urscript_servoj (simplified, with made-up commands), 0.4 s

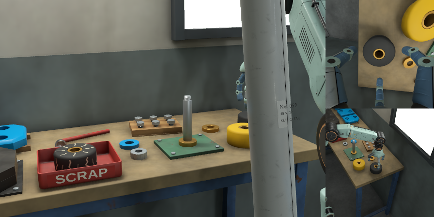R joints 18 32 66 4 72 -90, 554 -181 95, -1 1 -100, 33 94 0, 113, tips 0 -65 147, 55 32 146, -56 32 147. Torso joints 174. Base. Camera -443 477 377, 91 -32 -25, -33 -94 -2
servoj([0.3216, 0.5616, 1.1518, 0.0678, 1.2548, -1.5736])
rq_move(53)
set_thumb([0.000, -0.065, 0.147])
set_index([0.055, 0.032, 0.146])
set_middle([-0.056, 0.032, 0.147])
set_torso([0.174])
set_base([0.000, 0.000, 0.0000])

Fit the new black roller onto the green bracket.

servoj([0.3237, 0.5683, 1.1565, 0.0700, 1.2495, -1.5778])
set_thumb([0.000, -0.064, 0.147])
set_index([0.055, 0.032, 0.147])
set_middle([-0.055, 0.032, 0.146])
set_base([0.000, 0.000, 0.0001])
